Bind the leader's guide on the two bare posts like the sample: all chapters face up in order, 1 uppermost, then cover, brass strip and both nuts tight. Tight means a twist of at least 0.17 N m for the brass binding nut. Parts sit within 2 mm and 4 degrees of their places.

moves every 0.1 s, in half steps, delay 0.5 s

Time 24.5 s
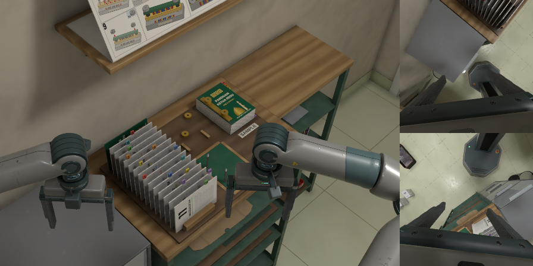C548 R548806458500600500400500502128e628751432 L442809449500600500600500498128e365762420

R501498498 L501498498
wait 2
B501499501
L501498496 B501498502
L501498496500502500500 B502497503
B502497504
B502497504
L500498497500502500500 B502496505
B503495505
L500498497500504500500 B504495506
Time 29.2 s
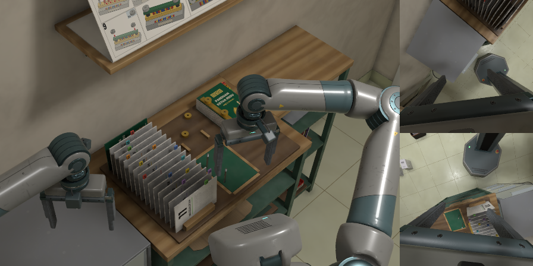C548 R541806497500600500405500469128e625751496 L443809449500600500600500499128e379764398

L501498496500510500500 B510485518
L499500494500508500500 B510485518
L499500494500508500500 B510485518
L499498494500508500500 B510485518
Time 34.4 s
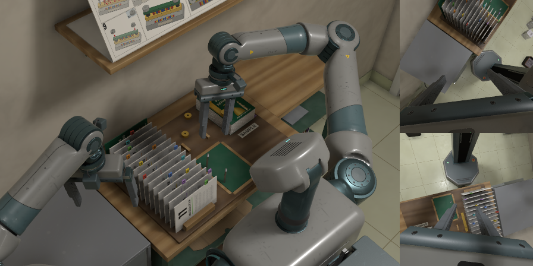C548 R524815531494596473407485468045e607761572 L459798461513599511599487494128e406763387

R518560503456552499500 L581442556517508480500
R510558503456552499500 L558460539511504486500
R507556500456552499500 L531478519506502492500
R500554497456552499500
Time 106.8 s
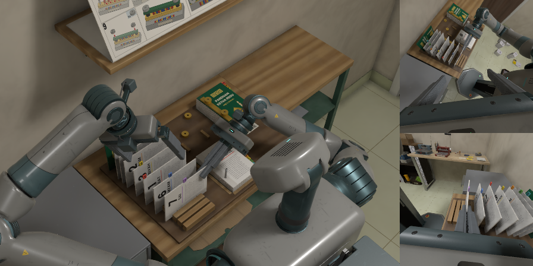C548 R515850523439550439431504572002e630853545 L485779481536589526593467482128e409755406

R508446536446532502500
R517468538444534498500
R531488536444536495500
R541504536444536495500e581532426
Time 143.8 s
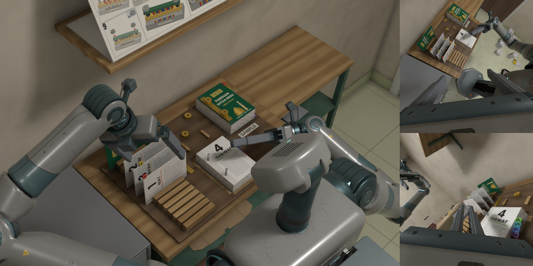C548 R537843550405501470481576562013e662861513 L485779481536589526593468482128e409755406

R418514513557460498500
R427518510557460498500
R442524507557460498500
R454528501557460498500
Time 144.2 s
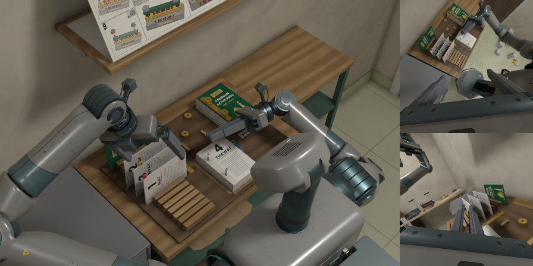C548 R519841553414514451465554577013e640859535 L485779481536589526593468482128e409755406

R471522498541470499500
R487512498524482498500
hold
hold
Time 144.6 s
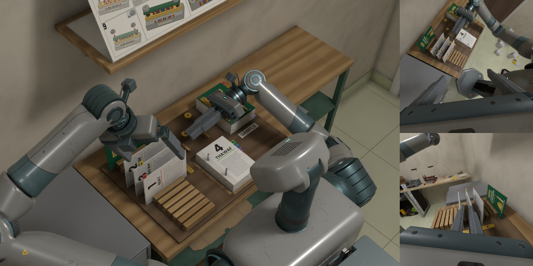C548 R504844556428533439446528579013e617852550 L485779481536589526593467482128e409755406

hold
hold
R484514478500502503500
R469530459
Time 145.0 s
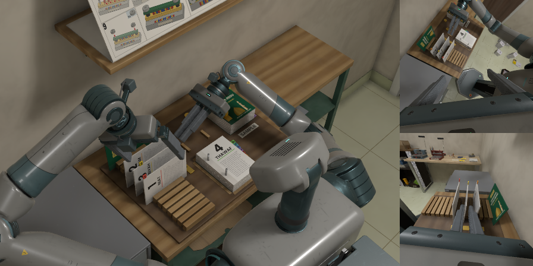C548 R498848556440549437431509572013e605846555 L485779481536589526593467482128e409755406

R460538450
R464532458
R476518472
R488508486502500501487
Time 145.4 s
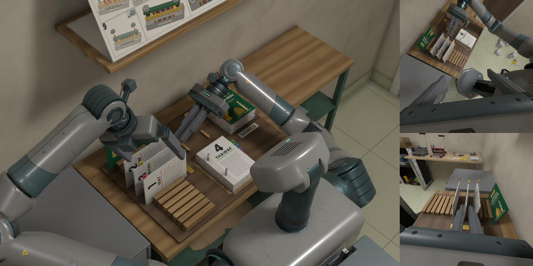C548 R498848556441550437431508572013e604845556 L485779481536589526593467482128e409755406

hold
hold
hold
hold
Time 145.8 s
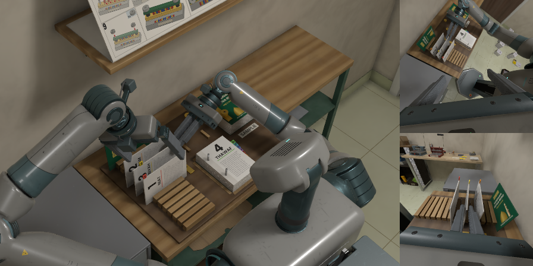C548 R492854549440550437431507572013e602850553 L485779481536589526593467482128e409755406

R502494497503502502500
R504488495506502505500
R505468496
R503442500501500506500
R498408503493500510500
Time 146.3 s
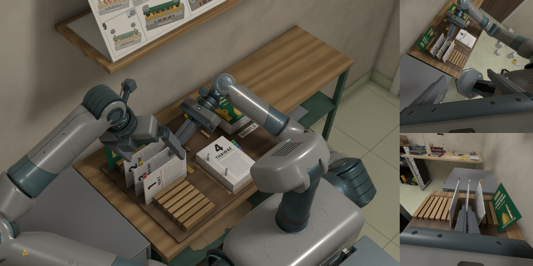C548 R491855548440550437431507572002e602850552 L485779481536589526593467482128e409755406

R496378505484502518500e478482513
R498358509475502526500
R500352513470504530500
R503374520460514523500
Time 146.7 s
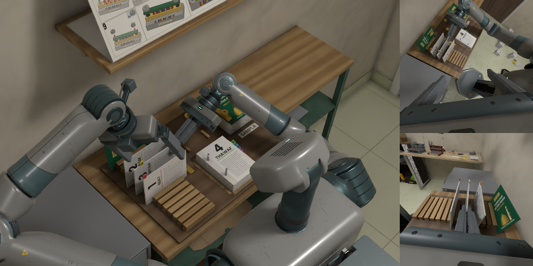C548 R492852548439550439431504572002e603850552 L485779481536589526593467482128e409755406

R507406523453524512500
R520442523446532502500
R537464521444534498500
R555484514444534495500
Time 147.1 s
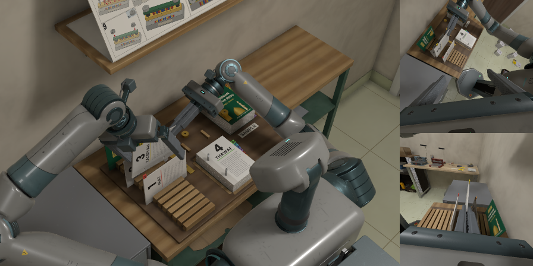C548 R491832549434538435431504572002e600847555 L485779481536589526593467482128e409755406

R570500508444534495500
R584516501444534495500e616560423
R594528496445534496500e627558408
R603538493445534496500e635552391
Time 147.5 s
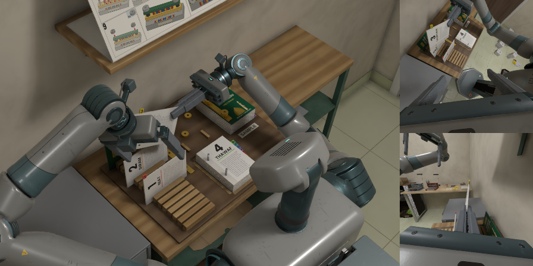C548 R493817553423516438441520578002e603849553 L485779481537589526593467482128e409755406

R607548491445534496500
R612556487445534496500
R612564485444534495500
R610570483444534495500
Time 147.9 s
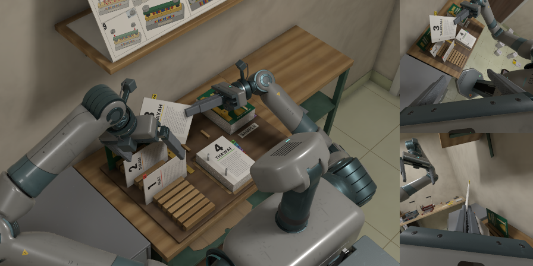C548 R504818555412501453459548577002e620857544 L485779481537589526593467482128e409755406

R608574484445534496500
R602576485445534496500
R595578484445534496500
R584576486444534495500
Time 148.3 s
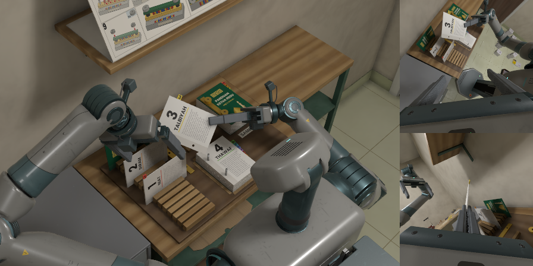C548 R523826554404491473475572565002e644865525 L485779481537589526593467482128e409755406

R570574488444534495500
R553568490446534495500
R538562493449534494500
R522548494464524498500
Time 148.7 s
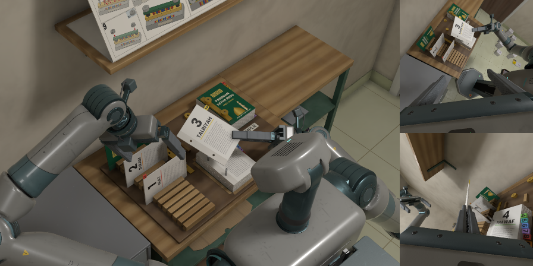C548 R541838552401489497489590542002e664866499 L485779481537589526593467482128e409755406

R510536497
R501522498
R500512500498500499500
R501504498
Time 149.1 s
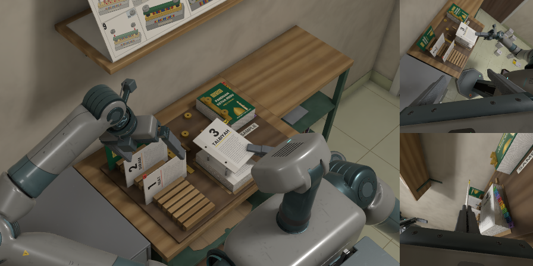C548 R552851550402495519498599512002e676862478 L485779481536589526593467482128e409755406

hold
hold
hold
hold
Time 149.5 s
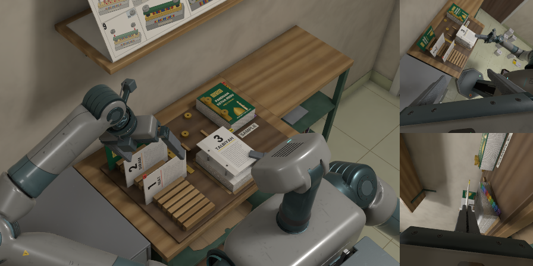C548 R554857550404499528499600499002e680859472 L485779481536589526593467482128e409755406

R500502497
R501508498
R501516498
R501522498
R500518497
hold
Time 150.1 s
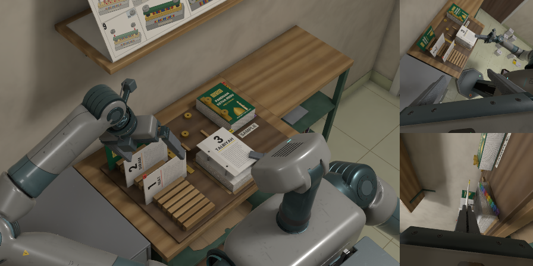C548 R554858550404500528500600499002e680858472 L485779481536589526593467482128e409755406

hold
hold
R501498498
hold
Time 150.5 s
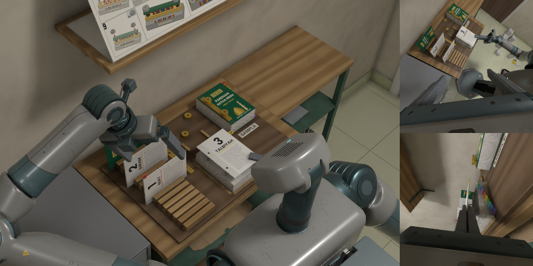C548 R554860550404500527499600499002e679860471 L485779481536589526593467482128e409755406

hold
R501504498
R501508498502500501511
hold
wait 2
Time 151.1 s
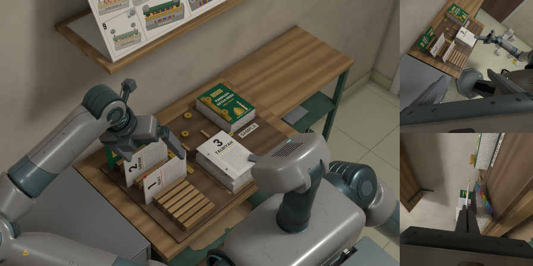C548 R554862550404500527500600499002e678861470 L485779481536589526593467482128e409755406

hold
hold
R504498498
R518498493e502500484
